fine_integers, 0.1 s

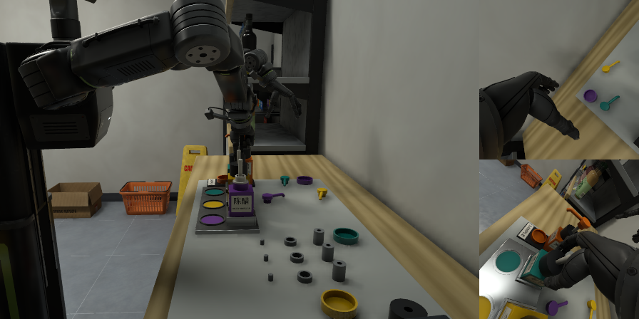R 478 -8 991, 0 -2 -100, 32 95 -2, 54, tips 13 6 104, 20 72 105, 6 73 105, -8 34 56, -18 32 50. L 662 131 1092, 1 0 -100, -92 40 -1, 81, tips 13 10 103, 18 -89 104, 3 -90 105, -11 -90 102, -24 -88 86. Base. Camera 275 -942 1217, 21 95 -24, 98 -22 0
47849,-804,99147,5059,30978,-302,5422,1260,572,10437,2026,7227,10536,568,7279,10545,-795,3389,5561,-1775,3220,4970,66155,13140,109213,-17243,26198,-59,8060,1266,1033,10331,1774,-8904,10425,333,-8954,10524,-1054,-9010,10210,-2364,-8789,8573,0,0,0

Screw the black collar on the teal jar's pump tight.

47800,-912,99077,-2586,31266,-146,5456,1289,617,10440,2025,7245,10536,570,7277,10546,-796,3392,5583,-1775,3320,4970,66208,13021,109190,-17248,26208,-59,8060,1266,1033,10331,1774,-8904,10425,333,-8954,10524,-1054,-9010,10210,-2364,-8789,8573,4,1,1
